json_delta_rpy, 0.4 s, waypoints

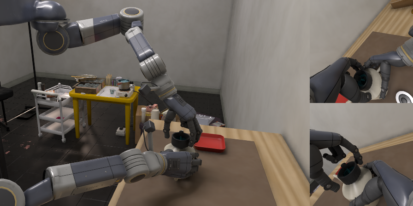R 554 92 924, -4 91 -42, 100 4 0, 94, tips 15 -6 125, 21 103 125, 4 101 126, -13 99 122, -28 96 107. L 550 97 983, 0 2 -100, -95 31 1, 69, tips 15 -5 125, 24 -89 126, 6 -89 126, -10 -41 66, -21 -39 59. Base. Camera 579 -669 1388, -14 92 -36, 99 16 5

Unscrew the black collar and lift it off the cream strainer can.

{"right": {"position": {"x": 0.1, "y": 0.2, "z": -0.3}, "rotation": {"roll": 0.0, "pitch": 0.1, "yaw": 0.0}, "grip": 0.82, "thumb": {"thumb_x": 1.0, "thumb_y": 45.0, "thumb_z": 0.0}, "index": {"index_x": -0.6, "index_y": -27.5, "index_z": 4.0}, "middle": {"middle_x": 1.0, "middle_y": -18.0, "middle_z": 0.0}, "ring": {"ring_x": 0.2, "ring_y": -4.3, "ring_z": 0.4}, "little": {"little_x": 0.0, "little_y": 0.0, "little_z": 0.1}}, "left": {"position": {"x": 2.2, "y": -0.2, "z": 1.0}, "rotation": {"roll": -0.8, "pitch": 0.1, "yaw": -27.9}, "thumb": {"thumb_x": 0.0, "thumb_y": 0.2, "thumb_z": 0.0}, "index": {"index_x": 0.0, "index_y": 0.2, "index_z": 0.0}, "middle": {"middle_x": 0.0, "middle_y": 0.2, "middle_z": 0.0}, "ring": {"ring_x": -0.1, "ring_y": 0.3, "ring_z": 0.2}, "little": {"little_x": 0.3, "little_y": 0.0, "little_z": 0.1}}, "base": {"forward": -0.2, "left": 0.0, "turn_left": 0.0}}
